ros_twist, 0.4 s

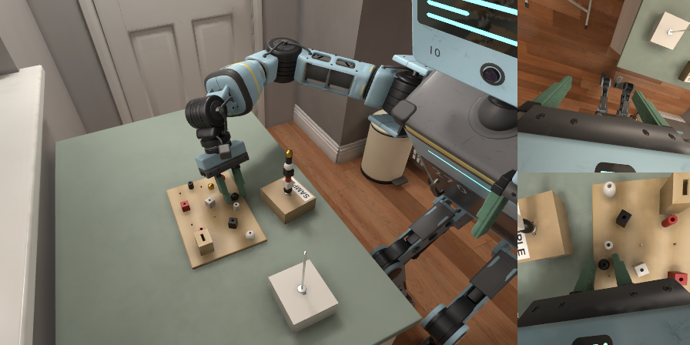R 569 -291 26, -5 42 -91, 99 11 0, 31. L 420 206 278, 0 0 -100, 0 -100 0, 110. Base. Camera 778 251 617, -34 -66 -67, -88 48 -3

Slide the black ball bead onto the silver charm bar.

right_twist: {linear: {x: 0.000, y: 0.000, z: 0.000}, angular: {x: 0.00, y: 0.00, z: 0.00}}
right_gripper: {position: 0.000}
left_twist: {linear: {x: 0.000, y: 0.000, z: 0.000}, angular: {x: 0.00, y: 0.00, z: 0.00}}
left_gripper: {position: 0.110}
cmd_vel: {linear: {x: 0.000, y: 0.000}, angular: {z: 0.000}}
